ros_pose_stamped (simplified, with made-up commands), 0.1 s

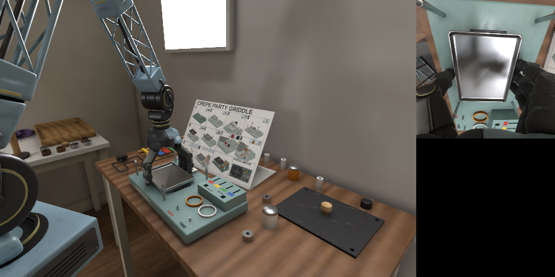R 568 -33 70, 4 -2 -100, 86 -51 4, 126, tips 0 -79 176, 30 70 177, 0 70 178, -30 70 178. Base. Camera -105 -478 484, 87 36 -34, 38 -93 -3
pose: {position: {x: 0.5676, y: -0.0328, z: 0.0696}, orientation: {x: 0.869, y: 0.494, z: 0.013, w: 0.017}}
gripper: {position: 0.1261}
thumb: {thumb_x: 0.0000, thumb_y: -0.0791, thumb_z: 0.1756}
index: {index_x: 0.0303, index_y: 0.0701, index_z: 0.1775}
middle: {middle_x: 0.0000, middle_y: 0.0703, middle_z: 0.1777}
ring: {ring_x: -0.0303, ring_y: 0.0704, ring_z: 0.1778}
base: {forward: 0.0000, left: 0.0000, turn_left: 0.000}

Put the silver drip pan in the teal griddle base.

pose: {position: {x: 0.5676, y: -0.0328, z: 0.0696}, orientation: {x: 0.869, y: 0.494, z: 0.014, w: 0.019}}
gripper: {position: 0.1274}
thumb: {thumb_x: 0.0000, thumb_y: -0.0797, thumb_z: 0.1757}
index: {index_x: 0.0303, index_y: 0.0707, index_z: 0.1775}
middle: {middle_x: 0.0000, middle_y: 0.0708, middle_z: 0.1777}
ring: {ring_x: -0.0303, ring_y: 0.0709, ring_z: 0.1779}
base: {forward: 0.0001, left: 0.0000, turn_left: 0.000}
